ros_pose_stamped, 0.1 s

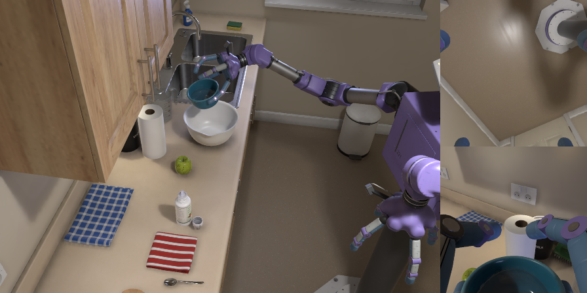R 801 -540 351, 92 34 -19, 12 -71 -69, 119, tips 0 -35 179, 35 0 179, 2 104 181, -105 -2 180. L 329 363 384, 0 0 -100, 0 -100 0, 195, tips 0 110 179, 110 0 179, 0 -110 179, -110 0 179. Camera 888 1013 1376, -8 -73 -67, -99 10 2
right_pose: {position: {x: 0.8007, y: -0.5398, z: 0.3513}, orientation: {x: -0.755, y: 0.163, z: -0.534, w: 0.344}}
right_gripper: {position: 0.1194}
right_thumb: {thumb_x: 0.0000, thumb_y: -0.0350, thumb_z: 0.1791}
right_index: {index_x: 0.0348, index_y: 0.0000, index_z: 0.1790}
right_middle: {middle_x: 0.0021, middle_y: 0.1040, middle_z: 0.1807}
right_ring: {ring_x: -0.1052, ring_y: -0.0025, ring_z: 0.1804}
left_pose: {position: {x: 0.3288, y: 0.3632, z: 0.3841}, orientation: {x: 1.000, y: 0.000, z: 0.000, w: 0.001}}
left_gripper: {position: 0.1954}
left_thumb: {thumb_x: 0.0000, thumb_y: 0.1098, thumb_z: 0.1788}
left_index: {index_x: 0.1099, index_y: 0.0000, index_z: 0.1788}
left_middle: {middle_x: 0.0000, middle_y: -0.1099, middle_z: 0.1788}
left_ring: {ring_x: -0.1099, ring_y: 0.0000, ring_z: 0.1788}

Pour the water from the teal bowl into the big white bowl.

right_pose: {position: {x: 0.7944, y: -0.5824, z: 0.3502}, orientation: {x: -0.755, y: 0.170, z: -0.536, w: 0.338}}
right_gripper: {position: 0.1038}
right_thumb: {thumb_x: 0.0000, thumb_y: -0.0351, thumb_z: 0.1792}
right_index: {index_x: 0.0344, index_y: 0.0000, index_z: 0.1791}
right_middle: {middle_x: -0.0017, middle_y: 0.0916, middle_z: 0.1840}
right_ring: {ring_x: -0.0913, ring_y: 0.0012, ring_z: 0.1843}
left_pose: {position: {x: 0.3286, y: 0.3635, z: 0.3840}, orientation: {x: 1.000, y: 0.000, z: 0.000, w: 0.000}}
